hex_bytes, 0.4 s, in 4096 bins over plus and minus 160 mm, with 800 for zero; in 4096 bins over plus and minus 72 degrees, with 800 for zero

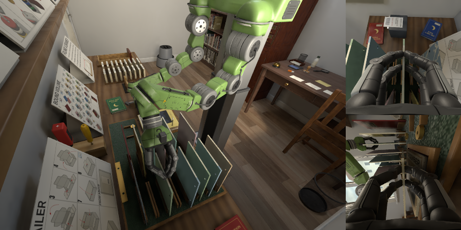R -135 626 708, 42 15 -90, -5 99 14, 0, tips 18 -7 145, 18 7 146, -18 8 146, -18 -7 146. L -3 462 249, 27 74 -61, -92 0 -40, 0, tips 18 7 146, 18 -6 146, -18 -8 147, -18 9 147. Base. Camera 695, 3 66 75, 100 -5 0

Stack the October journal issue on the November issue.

7FE7FD8127FF8017FBFFF7FF6CF8AF8009B29168009CF92880063B91F8E57FA700800800800FFF8007F4801800800800800800800800800800800800800
